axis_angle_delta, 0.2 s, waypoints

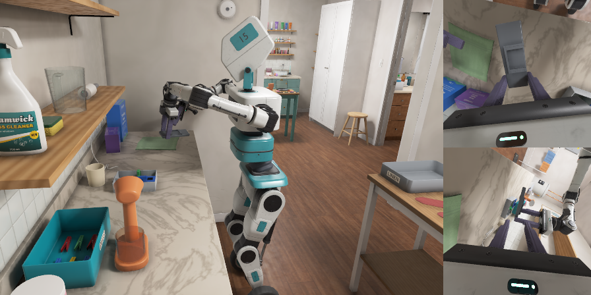R 421 -257 187, 32 92 -21, -24 29 93, 42. L 483 -94 159, 16 -22 -96, -32 91 -26, 55. Base. Camera 511 1524 666, -19 -92 -34, -98 19 2

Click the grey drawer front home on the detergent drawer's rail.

right position: 1.1 3.7 -1.0; rotation: 0.58 0.81 -0.05 5.4
left position: -0.1 -0.6 0.4; rotation: -0.22 0.16 0.96 14.8; gripper: 4.5
base: 0.0 0.0 0.0
